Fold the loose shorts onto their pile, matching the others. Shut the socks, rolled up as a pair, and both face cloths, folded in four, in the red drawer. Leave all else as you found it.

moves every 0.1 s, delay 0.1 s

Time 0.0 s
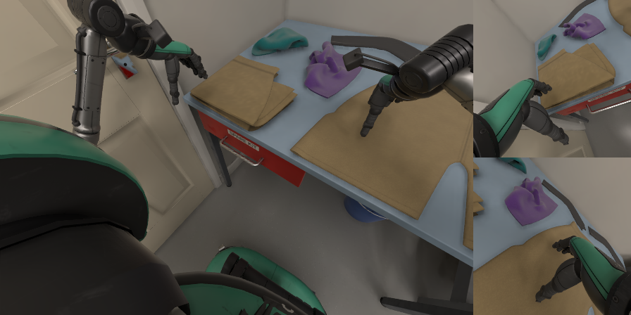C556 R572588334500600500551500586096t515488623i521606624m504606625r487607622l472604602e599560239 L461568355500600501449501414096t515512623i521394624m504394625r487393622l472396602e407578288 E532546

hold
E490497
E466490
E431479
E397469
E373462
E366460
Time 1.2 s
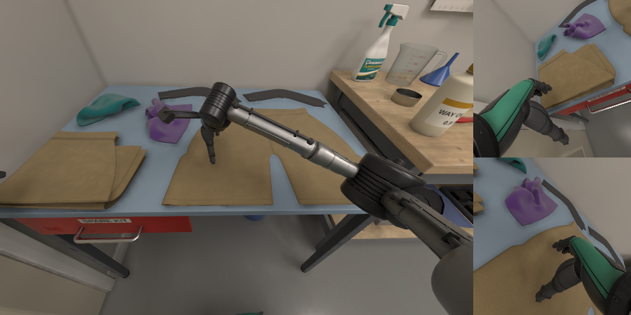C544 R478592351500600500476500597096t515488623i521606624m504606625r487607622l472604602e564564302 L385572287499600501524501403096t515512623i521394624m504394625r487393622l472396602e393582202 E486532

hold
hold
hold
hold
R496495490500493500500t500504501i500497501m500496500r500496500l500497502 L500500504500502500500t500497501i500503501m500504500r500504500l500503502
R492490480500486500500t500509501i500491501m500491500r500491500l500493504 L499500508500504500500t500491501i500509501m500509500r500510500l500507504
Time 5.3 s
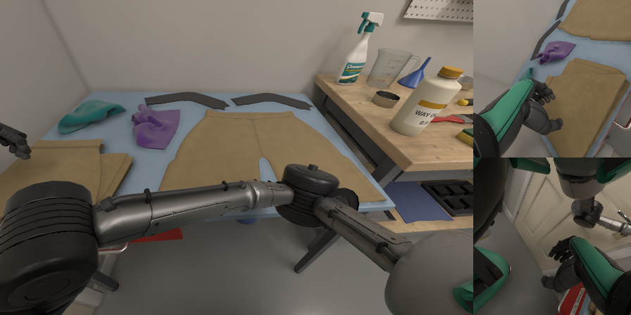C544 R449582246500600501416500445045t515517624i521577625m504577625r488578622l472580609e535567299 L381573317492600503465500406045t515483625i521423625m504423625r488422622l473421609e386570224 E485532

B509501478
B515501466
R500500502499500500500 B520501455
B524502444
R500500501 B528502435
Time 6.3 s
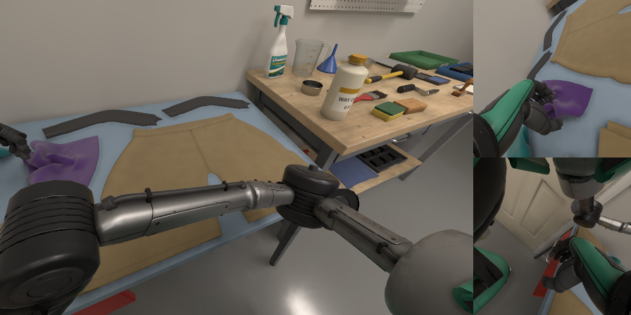C544 R449582246500600500416500445045t515517624i521577625m504577625r488578622l472580609e536567299 L381573317492600503465500406045t515483625i521423625m504423625r488422622l473421609e386570224 E485532

B536502415
B534502419
B532501424
B530502431
B526502439
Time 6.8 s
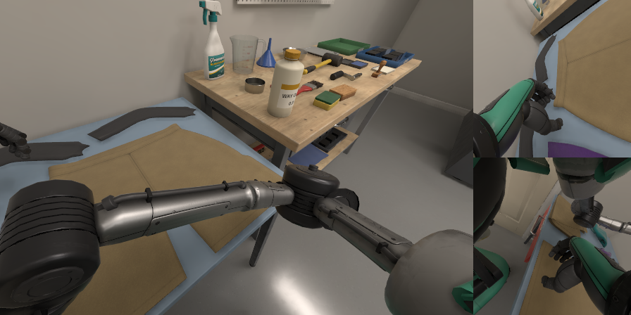C544 R449582246500600500416500445045t515517624i521577625m504577625r488578622l472580609e535567298 L381573316492600503465500406045t515483625i521423625m504423625r488422622l473421609e386569224 E485532

B522502449
B517501460
B512501472
B507500485
hold
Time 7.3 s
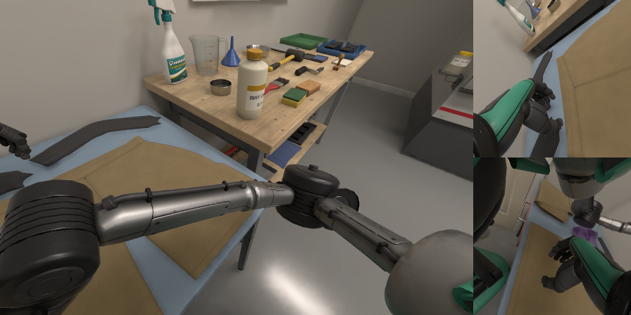C544 R449582246500600500416500445045t515517624i521577625m504577625r488578622l472580609e535567298 L381573316492600503465500406045t515483625i521423625m504423625r488422622l473421609e386569224 E485532

hold
hold
E508503
E532512
E564524
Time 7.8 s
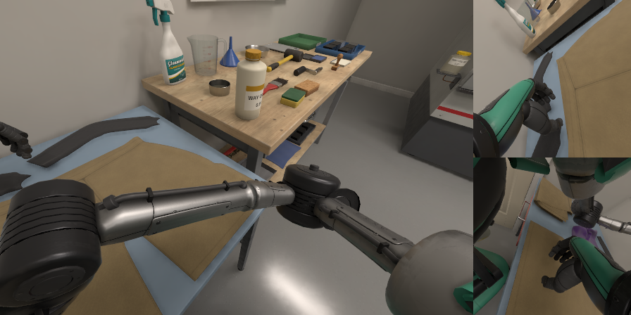C545 R449582247500600500415500448045t515517624i521577625m504577625r488578622l472580609e537567298 L383573320492600503462500407045t515483625i521423625m504423625r488422622l473421609e386569227 E487533

E591534
E598536
E580530
hold
hold
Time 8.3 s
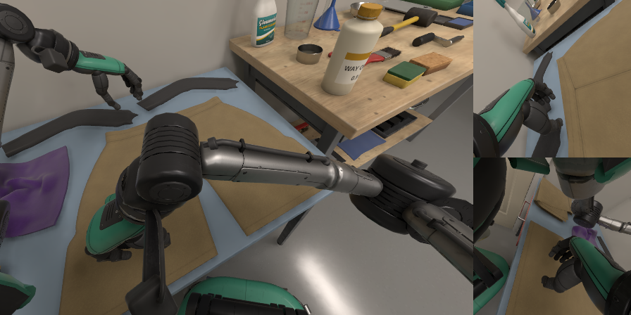C554 R461579268500600500401500485045t515517624i521577625m504577625r488578622l472580609e562564280 L429570361494600506429500430045t515483625i521423625m504423625r488422622l473421609e396566274 E510541

hold
hold
hold
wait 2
B499502499
B494509499
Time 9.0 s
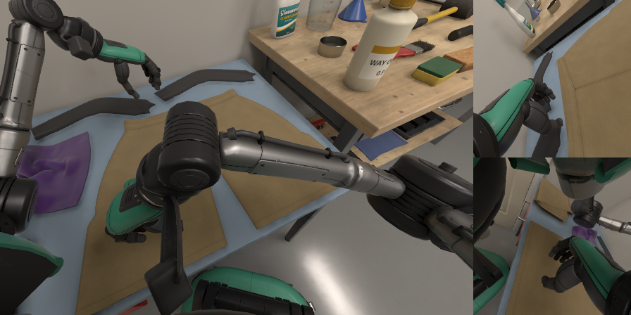C554 R462579269500600500401500488045t515517624i521577625m504577625r488578622l472580609e563564278 L432570363494600507427500431045t515483625i521423625m504423625r488422622l473421609e397566277 E512542

B486518500
B480526500
B477530500
B477530500
B481525500
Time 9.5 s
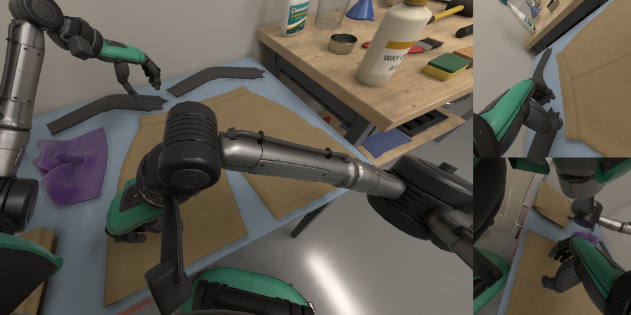C554 R463579269500600500401500488045t515517624i521577625m504577625r488578622l472580609e564564279 L433570363494600507427500431045t515483625i521423625m504423625r488422622l473421609e397566277 E512542

B489516500
hold
hold
hold
hold
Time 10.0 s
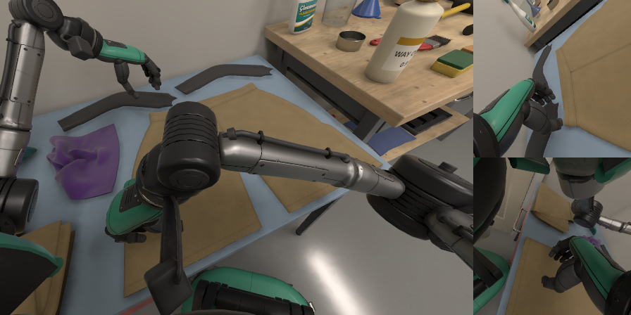C554 R462579269500600500401500488045t515517624i521577625m504577625r488578622l472580609e563564278 L432570363494600506427500431045t515483625i521423625m504423625r488422622l473421609e396566277 E512542

hold
hold
hold
hold
R491502490500498500500 L499507500500501500500
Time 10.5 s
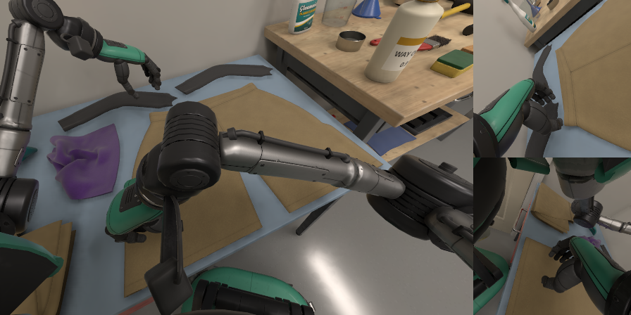C554 R463579269500600500401500488045t515517624i521577625m504577625r488578622l472580609e563564278 L432570363494600507427500431045t515483625i521423625m504423625r488422622l473421609e397566277 E512542

R482505481500496500500 L498514501
R478508477500494500500 L497520501499502499500
R481509480500494500500e484496503 L497520501499502499500
R484511483500494500500e489489506 L498521501499503499500
R487512486500494501500e493485508 L499521501
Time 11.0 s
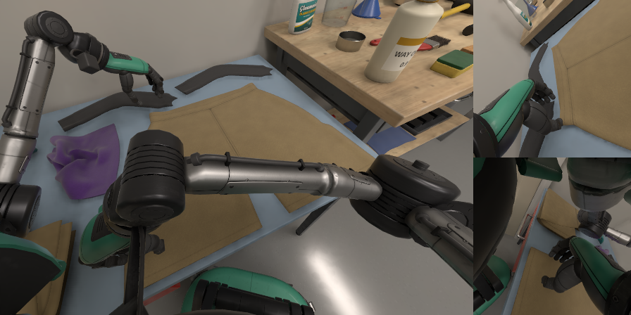C554 R453583259500600500402500478045t515517624i521577625m504577625r488578622l472580609e555563280 L431580363495600506425500434045t515483625i521423625m504423625r488422622l473421609e397569275 E512542

R490515491500495501500e497486507 L500523500500502500500
R492516494e499486506 L500524500
R494518497500498500500e500488504 L500524499500501500500
R496519498e501496502 L500523499
R499514499e502501500 L500515499
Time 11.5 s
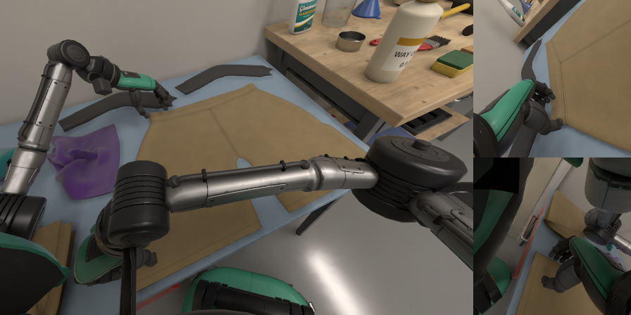C554 R450592257500600500404500473045t515517624i521577625m504577625r488578622l472580609e554557282 L431592363495600505424500436045t515483625i521423625m504423625r488422622l473421609e398573271 E512542

L500507500
L500499500500500500500
hold
hold
hold
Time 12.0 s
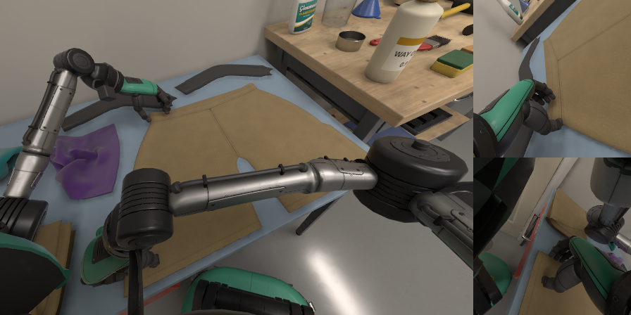C554 R450593257500600500404500473045t515517624i521577625m504577625r488578622l472580609e555557282 L431592363495600505423500436045t515483625i521423625m504423625r488422622l473421609e398573271 E512542

L500500500
R500501500 L500501500
R500502499 L500502500
R500503499 L500503500
R500503500 L500504500
R500504500 L500504500
R500504500 L500503500
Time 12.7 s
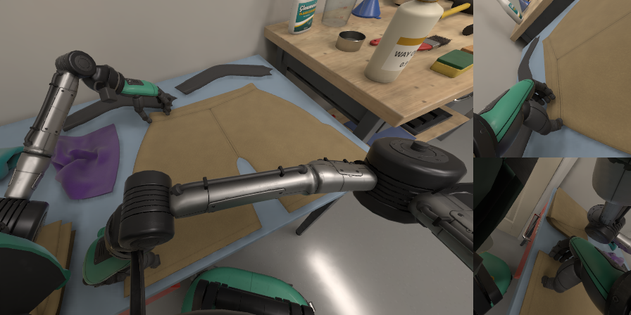C554 R450594257500600500404500473045t515517624i521577625m504577625r488578622l472580609e555558282 L431594363495600505423500436045t515483625i521423625m504423625r488422622l473421609e398574270 E512542

R500503500 L500503500
R500503500 L500503500
R500503499 L500504500
R500503499 L500503500
R500503500 L500503500
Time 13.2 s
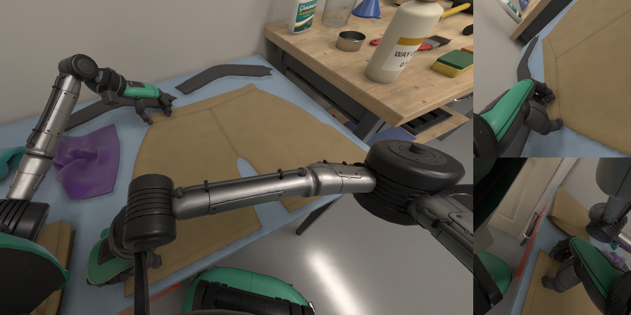C554 R450596257500600500404500473045t515517624i521577625m504577625r488578622l472580609e555558282 L431595364496600505423500436045t515483625i521423625m504423625r488422622l473421609e398574270 E512542

R500503500 L500504500
R500502500
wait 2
Rt500505500i500495500m500495500r500495500l500496500 Lt500494500i500504501m500504501r500505500l500504500
R500502500
R500503500i500495500r500495500 Li500504500m500505500r500505500l500504500
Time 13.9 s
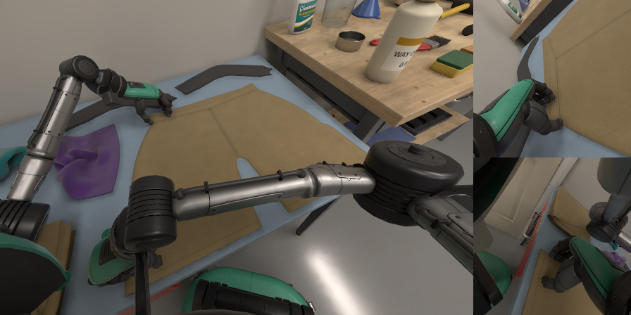C554 R450597257500600500404500474040t515518624i521573625m504574625r488574622l472577609e555559282 L431595364496600506424501436039t515479625i521425626m504426626r488426622l472424609e398575270 E512542

Rt500505500i500495500m500495500r500495500l500496500 Lt500495500i500506500m500506500r500505500l500504500
Ri500495500m500495500r500495500l500496500 Lt500495500i500506500m500506500r500505500l500504500
Ri500495500r500495500l500496500 Lm500506500r500505500l500504500
R500502501t501506500i500495500m500495500r500495500l500495500 Lt499495500i500507500m500506500r500505500l500505500
Ri500495500m500495500r500495500l500495500 Lt499495499i500507499m500507499r500505500l500505500
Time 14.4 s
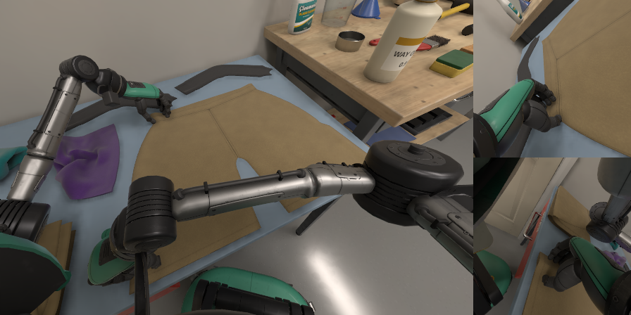C554 R450597257500600501404500474033t514520625i521567625m504568625r488568622l472572609e554559282 L431595364496600506424501436029t516475625i521429626m504432626r488432622l472429609e398575270 E512542

Rt501506500i500495500m500495500r500495500l500495500 Lt499494499i500508499m500506499r500505500l500505500
R499503500t500507500i500495500m500495500r500495500l500494500 Li500507499m500506499r500505500l500506500
Ri500495500m500495500r500495500l500494500 Lt500496500m500505500r500505500l500506500
Rt500507500i500494500m500495500r500495500l500494500 Li500505500m500505500r500505500l500506500
R500502500t501508499i500494500m500495500r500494500l500494500 Lt500496500i500505500m500505500r500505500l500506500
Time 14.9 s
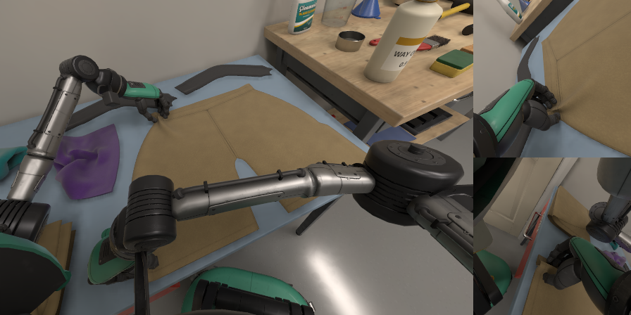C554 R450596257500600501404500474020t514525625i521560626m504561625r488560622l472563610e554559282 L431596364496600506424501436016t515469624i521437625m504441625r488440622l472438610e398575270 E512542

Rt501508499i500494500m500495500r500494500l500494500 Lt500495500i500505500m500505500r500505500l500506500
Rt501508499i500494500m500495500r500494500l501494500 Lt500495500i500506500m500505500r500505500l500506500
R499503500t501507500i500493500m500495500r500494500l501494500 Lt500495500i500506500m500506500r500505500l500506500
Rt501502500i500493499m500495500r500494499l500494500 Lt500494500i500507500m500506500r500506500l501506500
R500503500t501502499i500493498m500494500r500494499l500494500 L498504499t500493499i500508499m500507499r500506500l501506500
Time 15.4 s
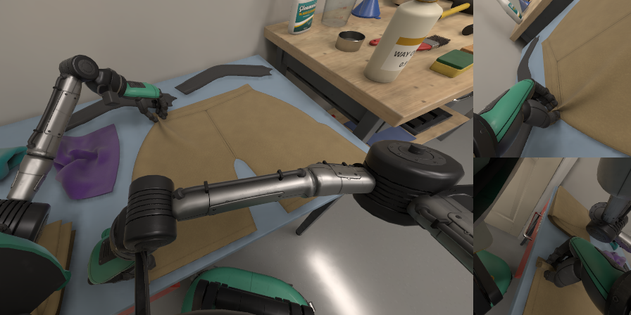C554 R450596257500600501404500473008t514530625i521553626m504554626r487552622l473554610e554559282 L431595364496600506424501436007t515466625i521442626m504447626r488448622l472447610e398574270 E512542

Rm500494500 Li500503499m500506499
Rt502513497i499495498m500498498 L498504500t502479492i499512495m501507496
Rt504530490i498487494m501495496 Lt504464483i498520491m501511494
Rt506544480i497480490m501492494 Lt507454473i498526487m502514491
R500502500t508545476i498477488m501490494
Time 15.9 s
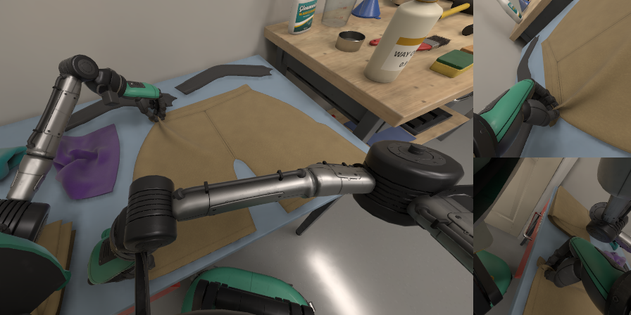C554 R450597257500600501404500473001t513533624i519548625m504550625r487547622l472549610e555559282 L431595364496600506424500436000t515463625i523447626m503450626r488453622l473452610e398574270 E512542

Rt508544475 Lt506456474
Rt508545475i497476487m501488493 Lm503513493
Rm501487493
R500503500
Rt508546474m502486493
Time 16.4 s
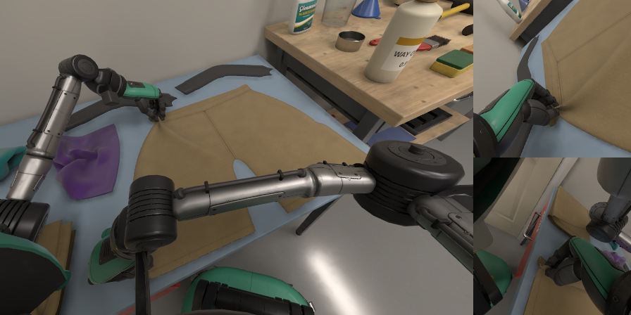C554 R450596257500600501404500473000t513534624i521548625m503551625r487548622l472549610e555559282 L431595364496600506423500436000t516461624i522446626m505450626r488453622l473452610e398574270 E512542

hold
L500504500
hold
hold
hold
R500502500
hold
R499503500
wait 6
R502484502499501501500 L501493500
R504465504498501503500e506481507 L502483500499501500500
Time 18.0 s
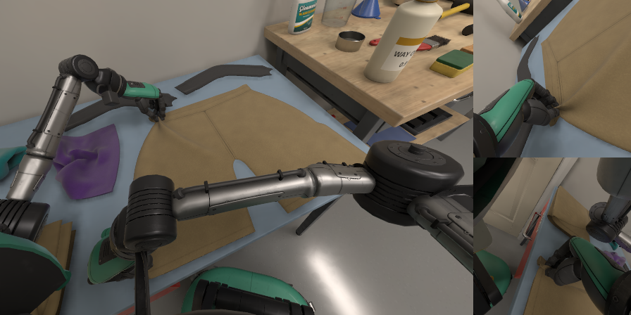C554 R450596257500600501404500474000t514534624i521548625m503551625r487548622l472549610e555558282 L431595364496600506424500436000t516461624i522446626m505450626r488453622l473452610e398574271 E512542

R506452506498500504500e511461513 L504476501
R508452506498500505500e514457511 L506475501500501500500
R512453507498501506500e520471505 L508475502500502500500
R516454509498501507500 L509475503
R521456511498500508500 L511477504500501500500
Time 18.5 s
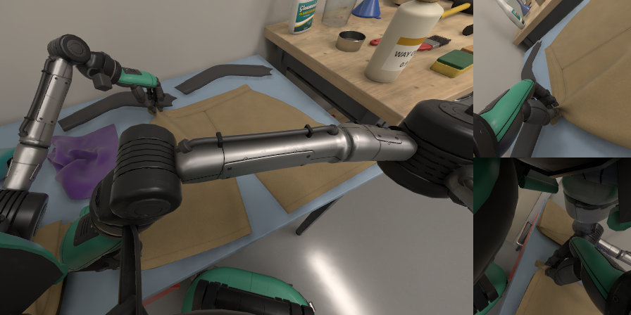C554 R454574260491600497404491475000t514535624i521548625m503551626r487548622l472549610e563544286 L434584364496600505422500437000t516461624i522446626m505450626r488453622l473452610e399570276 E512542

R524458513498500508500 L513479505500501500500
R527462514497500508500 L515480505500502500500
R528464514497500508500 L516481506
R531466515497500509500e529512488 L517482507500502500500
R534468517498500509500 L518483507
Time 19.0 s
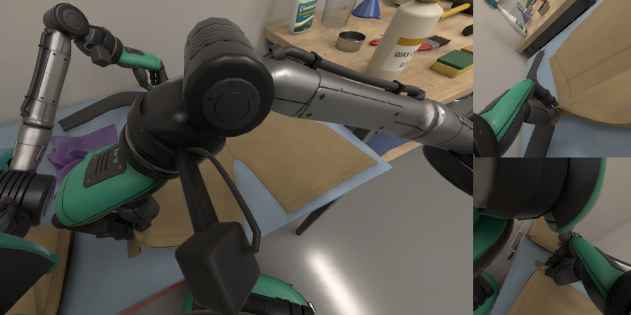C554 R466554267477597494406476476000t514535624i521548625m503551626r487548622l472549610e578545281 L441574367496600505421500439000t516461624i522446626m505450626r488453622l473452610e403566283 E512542

R537472518498500509500m502485492 L520485508500501500500
R539474519498500509500 L520485509500501500500t506456474i497526487m500515492
R540478519497500508500 L521488509
R540482519497500507500 L522490509500502500500i497527487
R541486520498500505500 L523492510i497528486
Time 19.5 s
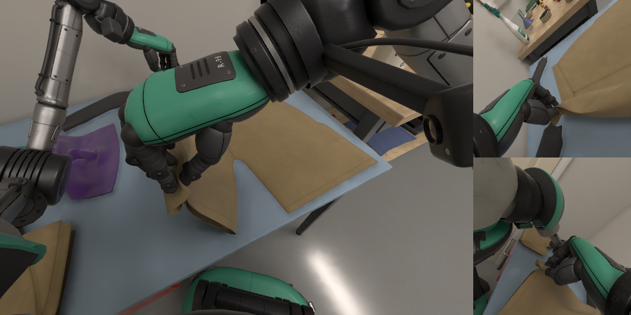C554 R484540276462592490411460477000t514535624i521548625m504551626r487548622l472549610e593551272 L450567371496600505419499441000t516459624i522445627m504450626r488453622l473452610e410563291 E512542

R543488521499500504500 L523493511501501500500i497529486m501516491
R544490521499500504500 L523494511501501500500
R544492521498500504500 L523495511501502500500
R544496521 L523497511t505457474
R544499521499500501500e516500483 L524499511500501500500
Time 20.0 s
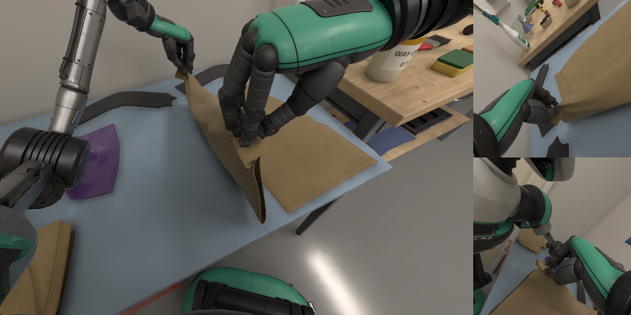C554 R505534286454588488415452479000t514535624i521548625m504551626r487548622l472549610e603555262 L462564377496600505418500443000t516459624i521445627m504451626r488453622l473452610e418559297 E512542

R544503520500500499500 L524502511500501500500
R544506520500500498500 L524503511
R544510519500500497500 L523505511501502500500i497530485
R543512519501500496500 L522506511
R542514518501500495500 L522506511
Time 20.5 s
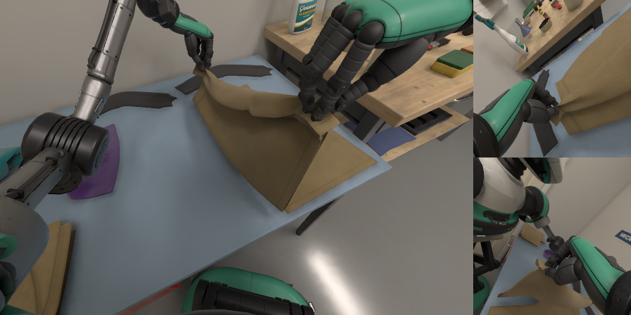C554 R527537296455589489414454479000t514535624i521548625m504551626r487548622l472549610e609555255 L474566383496600505416499445000t517459624i521445627m504451626r488453622l473452610e427557302 E512542

R540516517501500494500e511491490 L521507511500501500500
R539519516501500493500e511490490 L520509511
R538523516502501493500 L520512511500502500500
R536527515502501492500 L519514511
R534530514502500492500 L518516510501502500500
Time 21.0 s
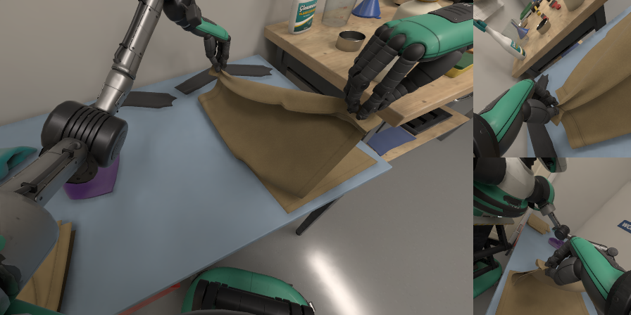C554 R549549306465593491409464479000t514535624i521548625m504551626r487548622l472549610e613552251 L485571389496600505415499448000t517459624i522445627m504451626r488453622l473452610e436554305 E512542

R532532512502500492500 L516517509
R529535511501500492500 L515517509
R527537509501500492500 L513518509500501500500
R524539509502500492500 L512520508500502500500
R522541507502500492500e503503492 L510521508
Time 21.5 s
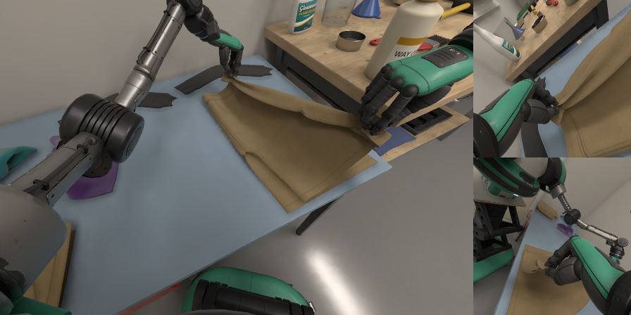C554 R563565311476597493406475478000t514535624i521548625m504551626r487548622l472549610e614554248 L492579393496600505414499449000t517458624i522445627m504451626r488453622l473452610e444552306 E512542

R519543506502500493500 L508522507501501500500
R516544504501501494500 L506522506501501500500
R512543502501501496500 L505522505
R507528501501500497500 L502514504500501500500
hold
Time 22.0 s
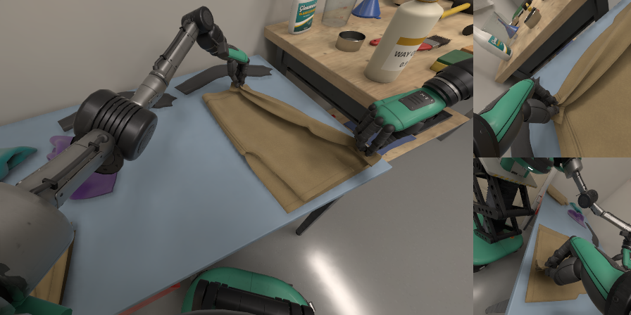C554 R571586314485599496404484478000t514535624i521548625m504551626r487548622l472549610e614558245 L496590396496600505413499451000t518457624i522444627m504452626r488453622l473452610e449551306 E512542

hold
R499499499
L498500500
hold
hold
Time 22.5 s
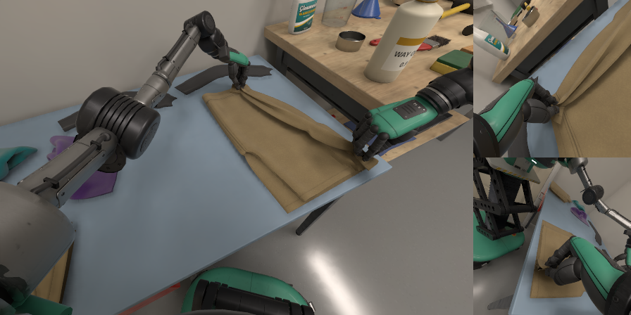C554 R571588314486599496404486477000t514535624i521548625m504551626r487548622l472549610e614558245 L496591396496600505412499452000t518457624i522444627m504452626r488453622l473452610e449551306 E512542

hold
R491488496499500501500 L494493497
R483478493499500503500 L491487494501500500500
R477472491499500504500 L488483493
R475472491499500504500 L487484492
R475473491499499504500 L488484492
